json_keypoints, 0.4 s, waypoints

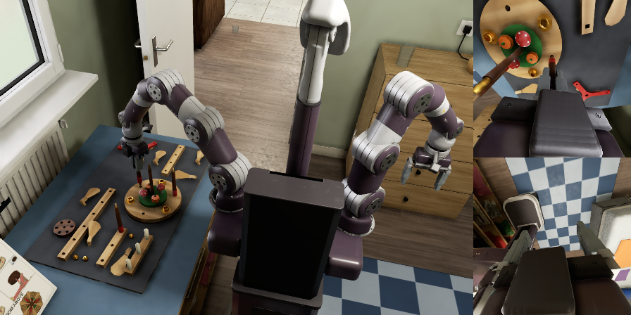R 236 -375 311, 0 0 -100, 0 -100 0, 94. L 244 606 142, 0 1 -100, 44 90 0, 13. Base. Camera -796 49 1166, 75 13 -65, 21 -98 5
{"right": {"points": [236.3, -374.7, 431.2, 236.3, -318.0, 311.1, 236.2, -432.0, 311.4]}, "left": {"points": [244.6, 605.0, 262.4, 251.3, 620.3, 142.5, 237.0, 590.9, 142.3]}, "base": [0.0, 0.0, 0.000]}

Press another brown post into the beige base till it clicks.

{"right": {"points": [236.5, -374.7, 431.2, 236.5, -318.0, 311.0, 236.4, -432.0, 311.3]}, "left": {"points": [243.1, 603.6, 259.5, 247.0, 613.1, 139.5, 238.3, 595.1, 139.4]}, "base": [-0.2, 0.0, 0.000]}
